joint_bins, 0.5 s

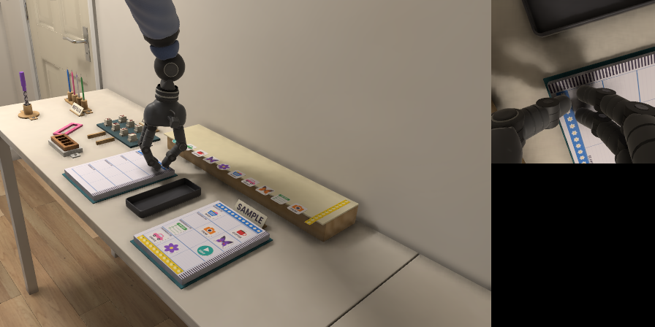R joints 101 15 -127 86 -56 19 -8, 807 -41 -14, -11 3 -99, -98 17 11, 5, tips 0 -14 176, 15 13 178, -15 14 178. Torso joints 787. Camera 380 -1062 530, 51 74 -44, 84 -55 5

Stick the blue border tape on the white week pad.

132 129 130 134 126 125 131 21 128 125 129 128 129 128 128 130 128 128
